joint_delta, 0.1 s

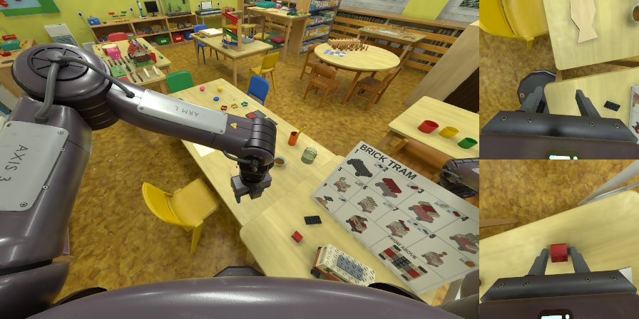R joints 78 68 -122 39 -53 26 -39, 391 -711 19, 2 -6 -100, -93 -38 0, 44. L joints 109 4 -110 105 -69 10 30, 386 -38 169, 6 2 -100, 33 -94 0, 67. Torso joints 702. Base. Head -1 50. Camera 132 -5 668, 64 -1 -77, -1 -100 0

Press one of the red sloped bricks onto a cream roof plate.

R499499500498500501500500 B500500500
